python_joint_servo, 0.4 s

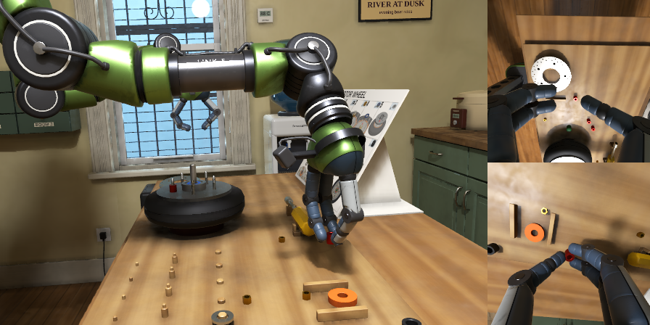R joints -1 27 64 -36 -80 -104, 646 -271 81, -1 4 -100, -31 95 5, 3, tips 0 -13 145, 12 8 147, -12 7 147. L joints 27 -6 121 20 -80 152, 442 361 169, 0 0 -100, 100 -7 0, 30, tips 0 24 129, 12 -23 131, -12 -23 131. Torso joints 777. Base. Camera 486 -800 284, 7 98 -18, 100 -8 -4
right.servo_j([-0.013, 0.465, 1.120, -0.628, -1.399, -1.821])
right.gripper.move(0.003)
right.move_thumb(0.000, -0.013, 0.145)
right.move_index(0.012, 0.008, 0.147)
right.move_middle(-0.012, 0.007, 0.147)
left.servo_j([0.464, -0.106, 2.115, 0.341, -1.396, 2.651])
left.gripper.move(0.030)
left.move_thumb(0.000, 0.024, 0.129)
left.move_index(0.012, -0.023, 0.131)
left.move_middle(-0.012, -0.023, 0.131)
torso.move(0.777)
base.move(0.000, 0.000, 0.000)

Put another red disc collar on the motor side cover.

right.servo_j([-0.211, 0.308, 1.455, -0.634, -1.606, -1.855])
right.gripper.move(0.000)
right.move_thumb(0.000, -0.009, 0.144)
right.move_index(0.012, 0.005, 0.146)
right.move_middle(-0.012, 0.005, 0.146)
left.servo_j([0.464, -0.106, 2.114, 0.341, -1.395, 2.651])
left.gripper.move(0.031)
